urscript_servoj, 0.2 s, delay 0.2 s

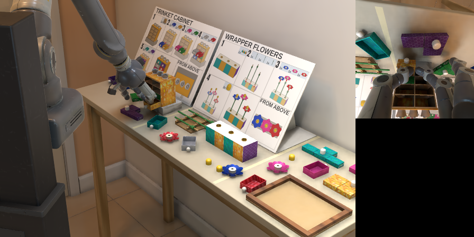R joints -17 46 -25 120 9 -10 -55, 624 -117 858, 43 -29 -86, 58 81 2, 3, tips 0 -14 175, 30 94 177, 0 12 178, -30 94 177. Torso joints 813. Base. Camera -1094 -684 1680, 86 23 -45, 25 -97 -2
servoj([-0.2965, 0.7967, -0.4279, 2.0939, 0.1514, -0.1713, -0.9526])
rq_move(251)
set_thumb([0.000, -0.014, 0.175])
set_index([0.030, 0.094, 0.177])
set_middle([0.000, 0.012, 0.178])
set_ring([-0.030, 0.094, 0.177])
set_torso([0.813])
set_base([0.000, 0.000, 0.0000])

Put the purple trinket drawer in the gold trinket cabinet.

servoj([-0.3148, 0.7681, -0.4396, 2.1174, 0.1483, -0.1639, -0.9569])
rq_move(233)
set_thumb([0.000, -0.019, 0.175])
set_index([0.030, 0.119, 0.162])
set_middle([0.000, 0.017, 0.178])
set_ring([-0.030, 0.120, 0.161])
set_base([0.000, 0.000, 0.0003])
